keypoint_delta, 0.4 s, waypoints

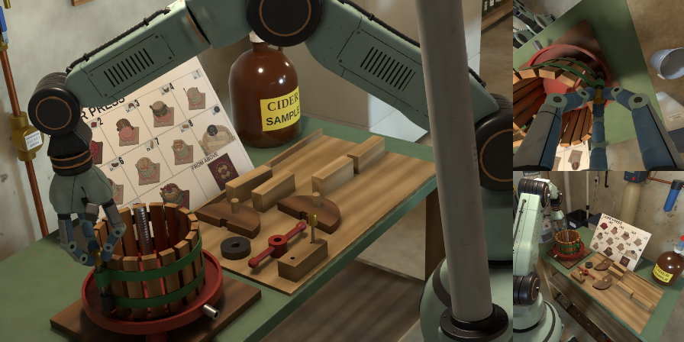R -306 683 1078, 5 100 -2, -99 5 13, 11, tips 0 -14 147, 12 7 146, -12 7 147. Base. Camera 865, -4 46 89, 100 8 0

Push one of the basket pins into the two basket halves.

R499499498504499499494499501t500497500i503502500m497502500 B500500500
